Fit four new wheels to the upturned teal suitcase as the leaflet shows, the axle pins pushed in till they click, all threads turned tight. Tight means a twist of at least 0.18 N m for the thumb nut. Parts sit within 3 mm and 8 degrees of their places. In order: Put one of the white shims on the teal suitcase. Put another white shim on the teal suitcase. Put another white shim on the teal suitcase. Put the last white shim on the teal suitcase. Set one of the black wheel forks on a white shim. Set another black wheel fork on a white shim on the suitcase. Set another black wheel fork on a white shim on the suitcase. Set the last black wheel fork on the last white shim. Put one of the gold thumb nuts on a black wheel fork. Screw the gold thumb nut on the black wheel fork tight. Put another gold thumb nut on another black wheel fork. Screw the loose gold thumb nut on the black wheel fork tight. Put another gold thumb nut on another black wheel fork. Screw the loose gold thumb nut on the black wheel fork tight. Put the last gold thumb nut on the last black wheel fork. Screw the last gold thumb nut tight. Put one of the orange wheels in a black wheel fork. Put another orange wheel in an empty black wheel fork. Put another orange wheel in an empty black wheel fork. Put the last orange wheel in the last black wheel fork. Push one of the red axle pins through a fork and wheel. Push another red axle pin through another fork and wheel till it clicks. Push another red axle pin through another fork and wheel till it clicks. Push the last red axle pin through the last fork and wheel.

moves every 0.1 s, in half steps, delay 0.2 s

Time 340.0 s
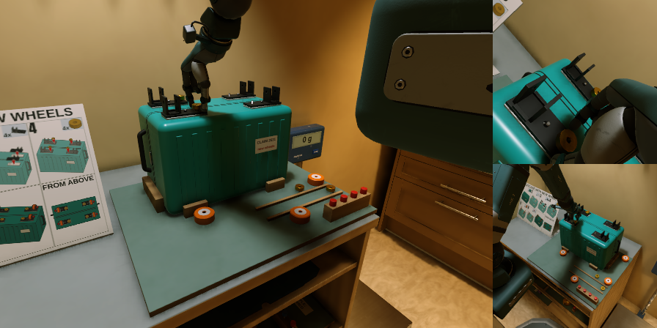C524 R471531408504600504431500572022t515521625i515573626m506543574e523405350

R497500497516470486500
R498500494518470485500
R498502494517472488500
R499502496512482492500
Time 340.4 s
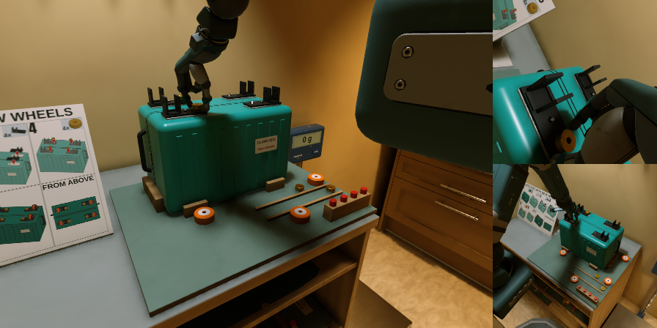C524 R471531407512598518416500555022t515521625i515573626m506543574e523405349

R500500500
hold
hold
Rt500506500i500494500
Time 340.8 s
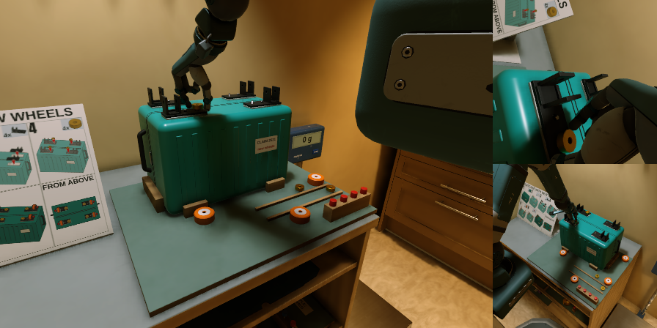C524 R471531407513596524412500548022t515521625i515573626m506543574e522405349

hold
Ri500494500
Rt500505500i500493500
Rt500505500i500493500
Rt500502500i500499500
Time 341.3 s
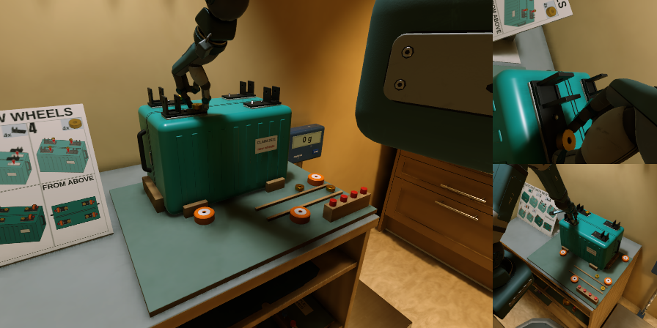C524 R471531407513596524412500548014t515527625i516567626m506543574e522405349

Rt500507498i501492497m500500499
Rt501514496i502486495m500500497
Rt502519494i503480493
Ri503482494m500500497
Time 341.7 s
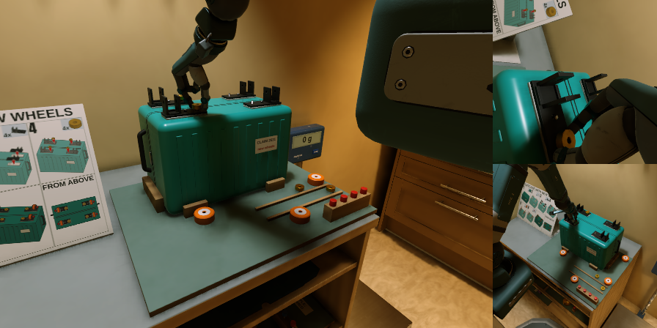C524 R471531407513596524412500548009t515529624i516563625m506543572e522405349

Rt502519494i503481494m500500497
Rt501519494m500500497
Rm500500497
hold
R500500500498502501500m500500497
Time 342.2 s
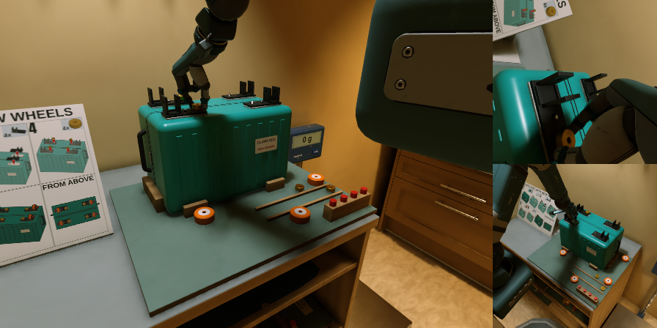C524 R471531407513596524412500548009t516529624i516563626m506544568e522405349

R500500500491512505500
R501500502486522509500m500500497
R501500504483528512500
R503500503484530514500
R503500503484530514500t504519494m500501498
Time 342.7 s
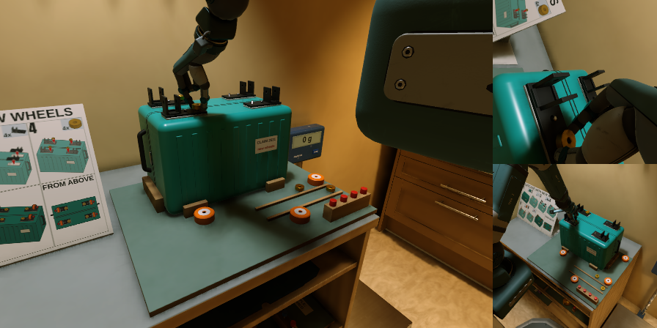C524 R471531407511598516418500557009t514530624i516563626m506544565e523405349

R504500505484530514500
R504500505484530516500t507519494m500501499
R505500503488528515500
R505500503492518509500
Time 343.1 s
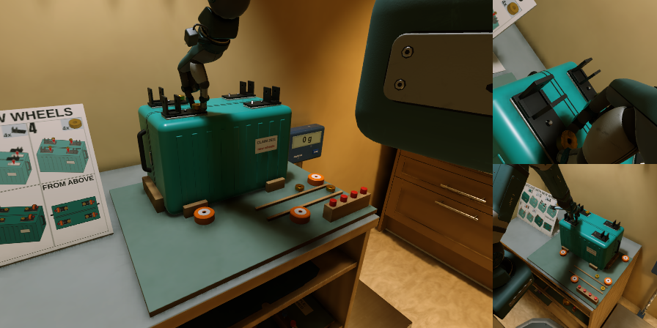C524 R471531407502600503432500574009t511530624i517562626m506545563e523405350

R503500503497508503500t510519494
R503500501
hold
R503500501498502501500
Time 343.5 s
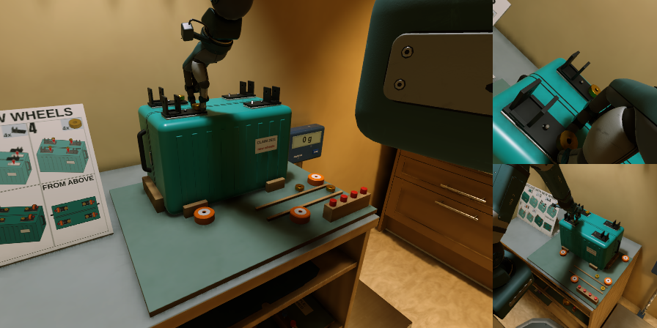C524 R471531408497600498441500580009t511530624i517562626m506545563e524405350

R503500501494514508500t511519494
R505500503491524516500
R507500502489530518500
R507500502490532520500
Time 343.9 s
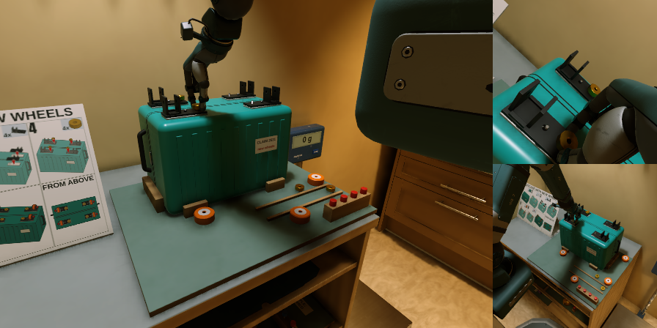C524 R471531408493600496446500584009t512529624i517562626m506545563e524405351

R507500502491532522500
R507500502491530522500t511520493i501482493
R507502502493530523500
R507502502495528523500
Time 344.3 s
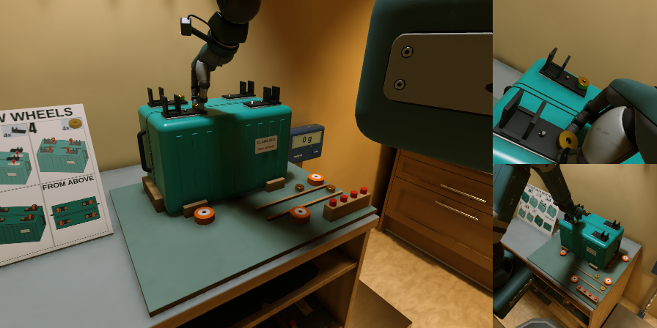C524 R472531408477597492465500594009t512530624i517563626m506545563e525405351

R506500500496518514500
hold
hold
R505502503498512511500
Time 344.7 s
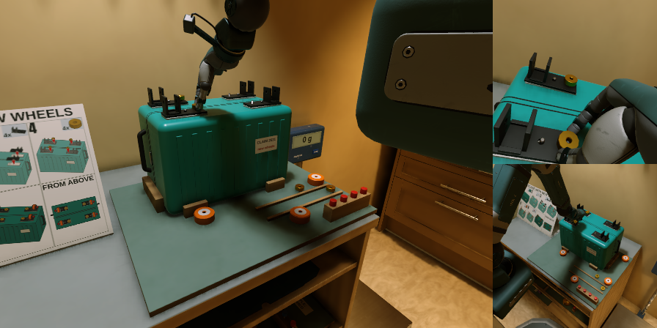C524 R472531407463593493480500598010t513530624i515564626m506545563e525406352

R507502502497524522500t512519494i503482494
R508504499497526528500
R509504501498526530500
R513504500500524532500t503517495i503482494
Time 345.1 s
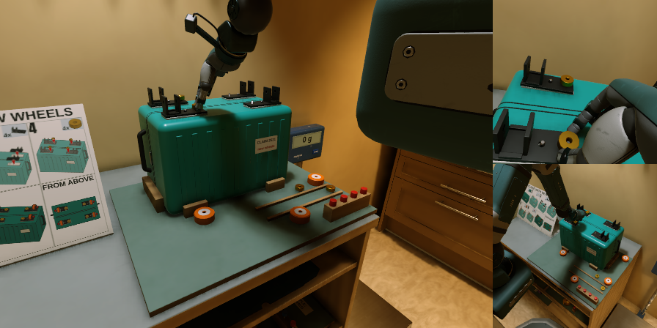C524 R472531407453588495490500599010t516530624i515564626m506545563e524407353

R512504498499522530500t499516495
R511504496500514519500t492511496i503482493
Rt491505498
hold
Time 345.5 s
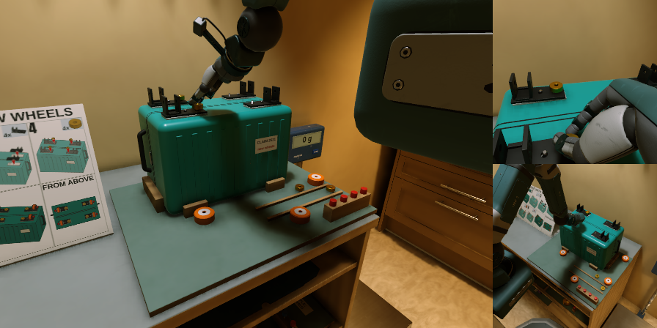C524 R471531408436576504505500600000t526542621i516561625m506545563e523410355

Rt493506498i502484494
Rt495504499i501488496
Rt498502500i500496499
Rt500499500i500501500
R509504497t500497500i501503500
Rt499494500i501504499
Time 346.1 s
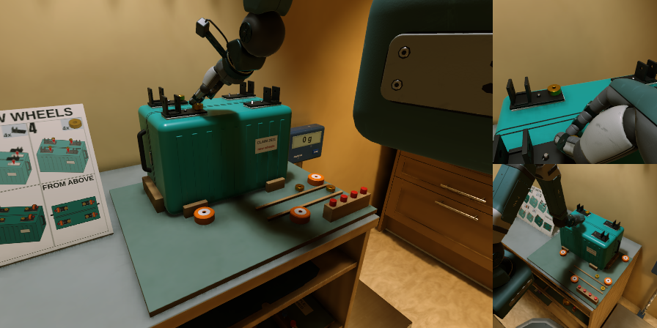C524 R471531408434575505506499600000t525542621i516561625m506545563e523410355

Rt493484503i500509500m500499505
Rt489479503i499510500m500498507
Rt487477503i499506500m500499509
Rt485479502i499502500
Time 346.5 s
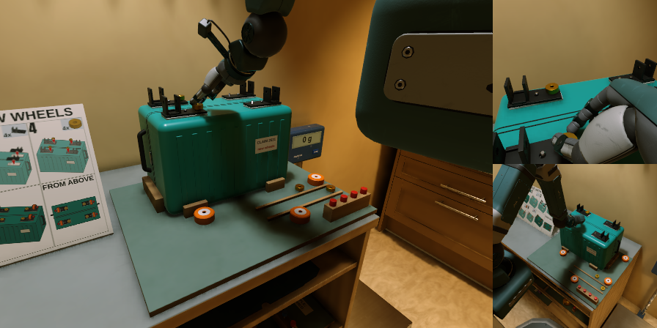C524 R472531408434575505507499600006t526535621i516569625m506544565e523410355

Rt494494500m500501504
R500500500500500500500t500503500
Rt503507500m500500502
hold
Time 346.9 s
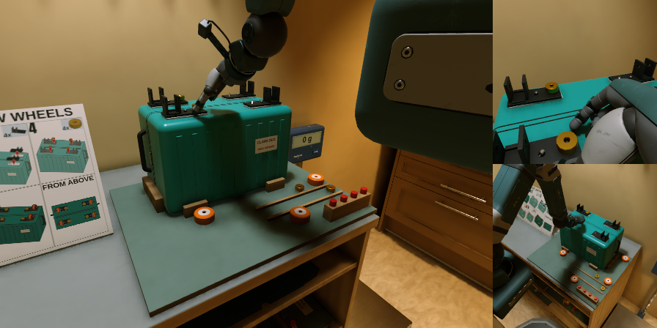C524 R472532408435576505507499600029t512515624i515573625m506544573e523410356

hold
hold
hold
R499498498499498498500
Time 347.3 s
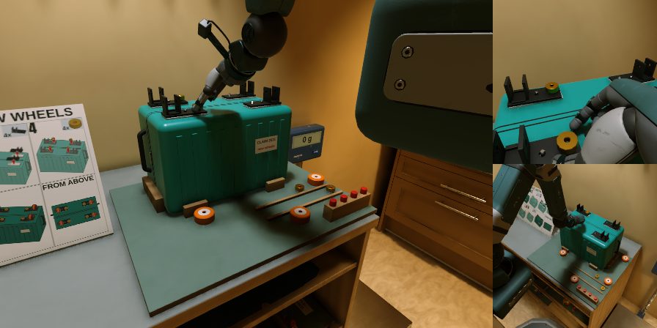C524 R472532408435576505507500600022t515521624i515573625m506543574e523410356

R498498501497492486500
R496498501498484475500
R495496504501480470500
R494496502501476470500
R496496501501476472500
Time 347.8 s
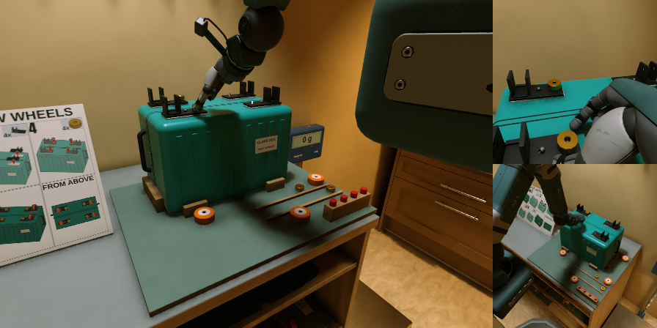C524 R472532407444583499499500600022t515521624i515573625m506543574e524407354

R496496501503474472500
R494496502504472473500
R494498502506472475500
R496498501507472477500
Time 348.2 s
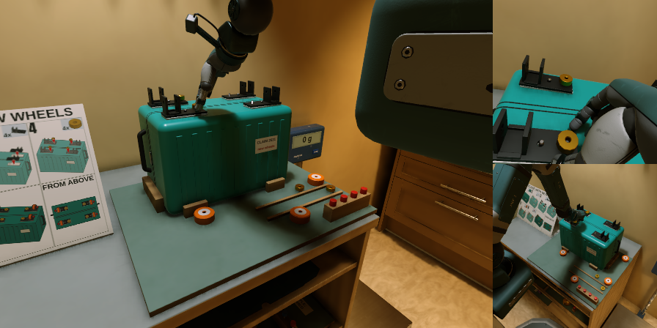C524 R472531408463593493481500598022t515521624i515573625m506543574e525405352

R496498499507472478500
R496498499507470478500
R496500499510470480500
R495500497511470482500
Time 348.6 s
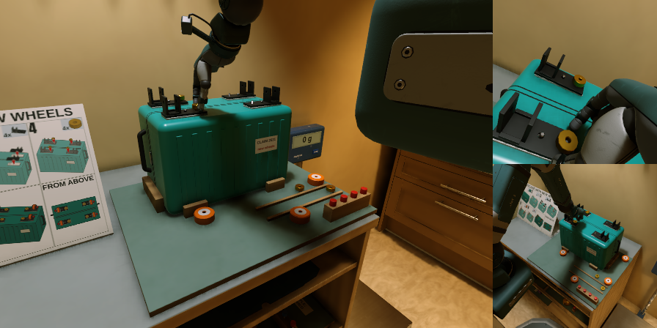C524 R472531408481598492461500592022t515521624i515573625m506543574e525405351

R495500497511470482500
R495498497511470482500
R497500497513470483500
R497500497514470485500
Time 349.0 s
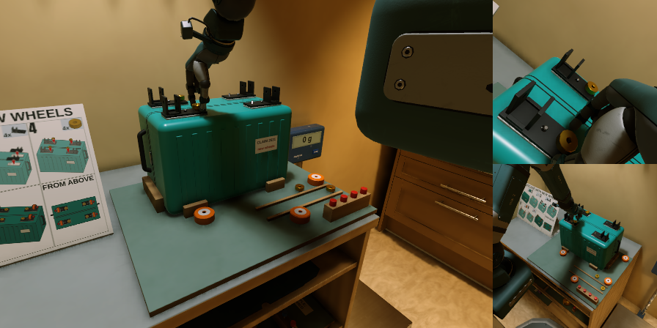C524 R471531407496600497441500581022t515521624i515573625m506543574e524405350

R497500497514470485500
R497500497516470484500
R497500497516470486500
R498500494519470487500
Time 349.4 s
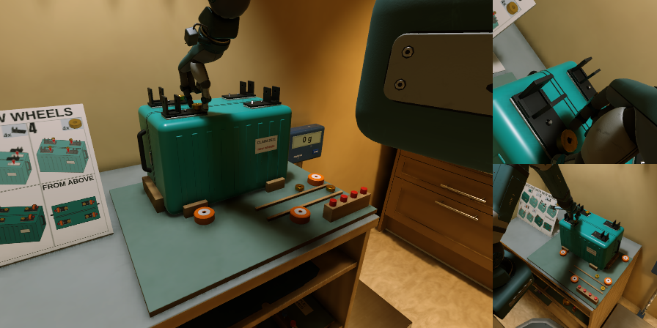C524 R471531407507599508425500566022t515521624i515573625m506543574e523405350

R498500494517472488500
R499500496512482492500
R500500500
hold
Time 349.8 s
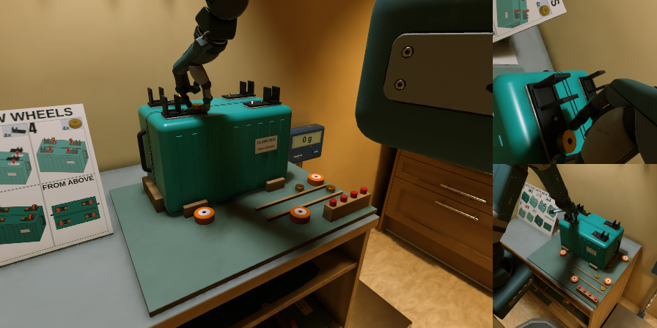C524 R471531407513597523413500549022t515521624i515573625m506543574e522405349

hold
Rt501504500i500496500
hold
Ri500495500
Rt500503500i500495500
